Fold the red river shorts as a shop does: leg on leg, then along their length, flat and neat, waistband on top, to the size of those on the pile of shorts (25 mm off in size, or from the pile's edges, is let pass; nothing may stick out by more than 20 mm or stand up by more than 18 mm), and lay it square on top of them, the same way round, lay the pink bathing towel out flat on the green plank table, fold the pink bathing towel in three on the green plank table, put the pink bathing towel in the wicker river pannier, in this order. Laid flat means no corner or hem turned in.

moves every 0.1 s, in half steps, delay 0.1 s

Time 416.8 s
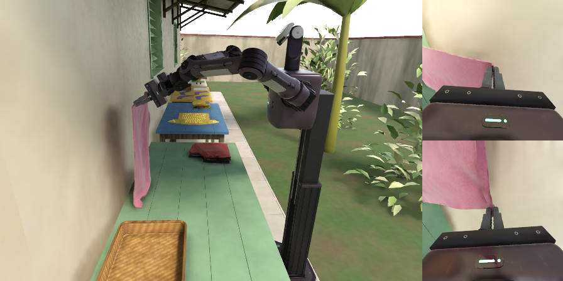C520 R418566616412548497452412499004e536514666 L420566536412548497452412499004e540515492

R547548503500500487500 L548548501500500487500
R546550500500500487500 L546550500500500487500
R548548501500500487500e501504504 L548548501502500488500e502506492
R550546502500500487500 L551546500499500489500
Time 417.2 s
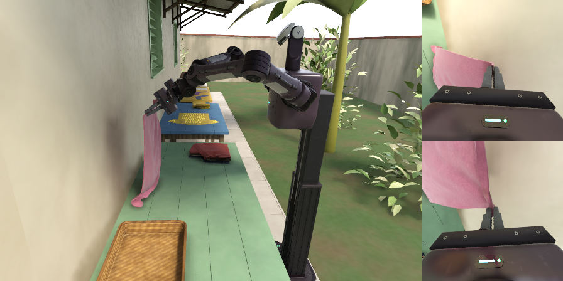C520 R429576616417555497445417498004e537516670 L431576536417556497444417499004e541516488

R552544502500500487500 L552544500499500489500
R552546502500500487500 L552546500500500487500
R550548502502500488500 L548546501500500487500
R548548501502502488500 L548548501500500487500
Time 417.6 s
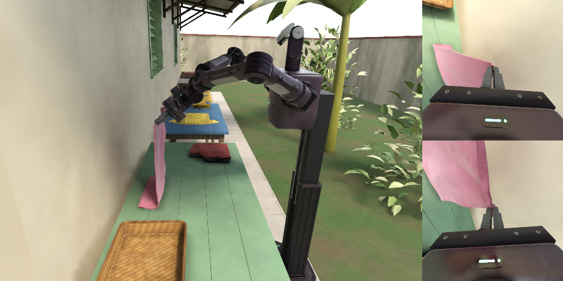C520 R439587616422563497437422498004e539517673 L441587537422563498437422499004e543518485

R548548501500502487500 L549548499500500487500e497508497
R548546501500500487500e496526513 L549548499500500487500e496506499
R550546502500500487500 L550546502502498488500e496510499
R551548504500500487500 L550546502500498487500e495516496
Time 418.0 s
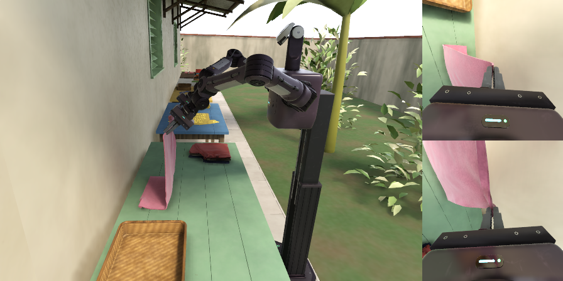C520 R450598616428570498430428498004e538520676 L452598537429570498430429499004e543519483

R550546502500500487500 L550546502500500487500e493530489
R548546501500500487500 L550548502500500487500e494534487
R548548501502500488500 L549548499500500487500e494524494
R550548502502500488500 L548546501500500487500
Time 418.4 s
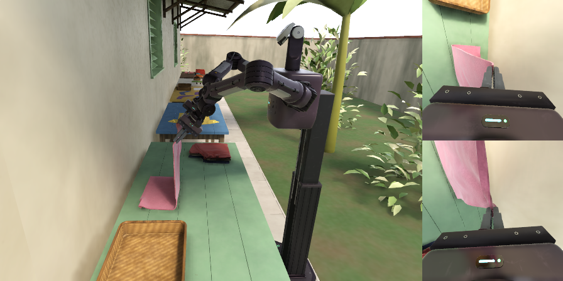C520 R460609617435576498424435498004e538524678 L462609537436577498423436498004e543524480

R550546502500500487500 L548546501500500487500
R550548502500500487500 L550548502500500487500
R550548502500500487500 L550546502500500487500
R550546502501500485500 L551546500500500487500
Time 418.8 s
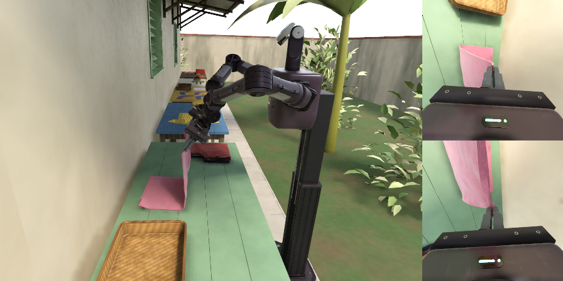C520 R471620617443582498418443498004e537527679 L473620537444582498418443498004e542528479

R550546502501500485500 L549548499500500487500e493514502
R550546502500500487500e494536506 L549548499502500488500e492514504
R548546501499500489500e495540509 L550546502502500488500e494524500
R549546503500500487500 L550546502500500487500e496540492
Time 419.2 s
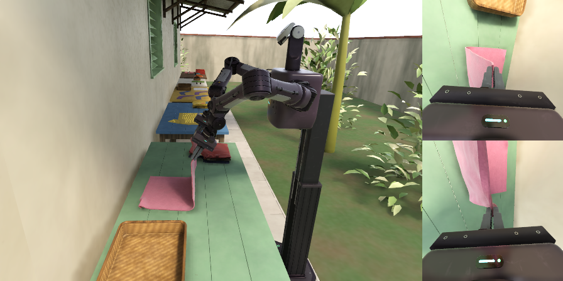C520 R481631617451587499413451498004e536533680 L483631538452588498413452498004e541531479

R550546502502500488500 L550546502499500489500e496540494
R548546501502500488500 L549546499499500489500
R548546501500500487500 L549546499500500487500
R550548502500500487500 L548546501500500487500
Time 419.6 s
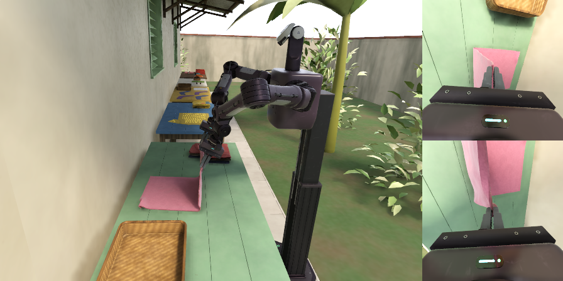C520 R492642618459591499409459498004e535538680 L494642538460592498409460498004e540539477

R550548502500500487500e497540503 L550546502499500489500
R550546502499500489500e500544506 L550546502501500490500e496532499
R550546502499500489500 L550546502502500488500e501544492
R550546502500500487500 L551546500500500487500
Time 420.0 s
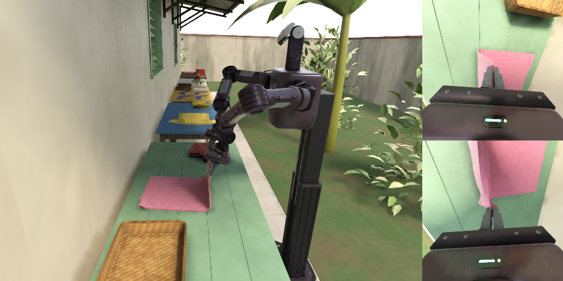C520 R502653618468595499405468498004e535546681 L504652538468595499405468498004e539545478

R550544502502500488500 L549544499500500487500
R550544502502500488500 L548546501500500487500
R550546502500500487500e503540503 L550546502499500489500
R550546502500500487500e507546504 L550544502499500489500e502538501
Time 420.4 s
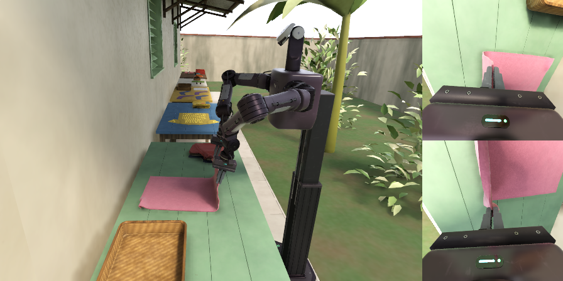C520 R513663618477597500403477498004e534552680 L515663538478597499403478497004e539553478

R550544502499500489500 L550544502501500490500e510544495
R551542500499500489500 L552544500501500490500e509540499
R551542500501500490500 L551542500501500490500e503530505
R550544502501500490500 L551544500499500489500
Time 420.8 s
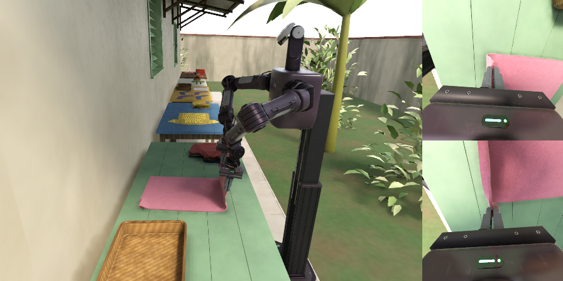C520 R524673618486599499401486498004e535561680 L526673539486599499401486498004e540561478

R552544502499500489500e513542504 L550544502499500489500
R552542502499500489500e517546506 L552542502501500490500e516544497
R551542504501500490500 L552542500501500490500e521546494
R552542500501500490500 L553542498501500490500
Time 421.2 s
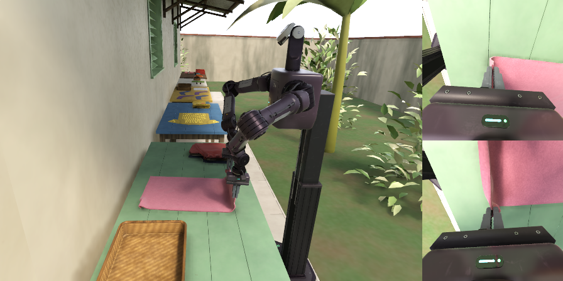C520 R535684619494600500400494498004e537569680 L537683539494600499400494498004e542569479

R552542500499500489500 L552540500501500490500
R552540502499500489500e515534499 L552540500499500489500
R550536502499500489500e520538502 L548538501499500489500
R546534502499500489500e515534499 L546532502501500490500e513528506
